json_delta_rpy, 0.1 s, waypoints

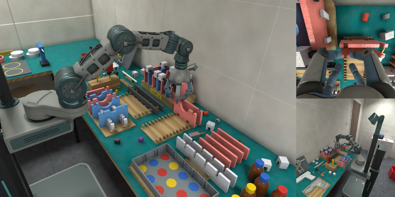R 659 -221 121, 0 0 -100, -72 -70 0, 37, tips 0 -28 157, 28 0 157, 0 28 157, -28 0 158. Base. Camera -9 -923 699, 48 70 -53, 83 -56 1

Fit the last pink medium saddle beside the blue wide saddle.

{"arm": {"position": {"x": 0.0, "y": 0.0, "z": -30.0}, "rotation": {"roll": 0.0, "pitch": -0.1, "yaw": -1.3}, "thumb": {"thumb_x": 0.0, "thumb_y": 0.2, "thumb_z": -0.1}, "index": {"index_x": 0.4, "index_y": 0.0, "index_z": -0.2}, "middle": {"middle_x": 0.0, "middle_y": 0.1, "middle_z": 0.1}, "ring": {"ring_x": -0.1, "ring_y": 0.0, "ring_z": 0.1}}, "base": {"forward": 0.1, "left": 0.0, "turn_left": 0.0}}
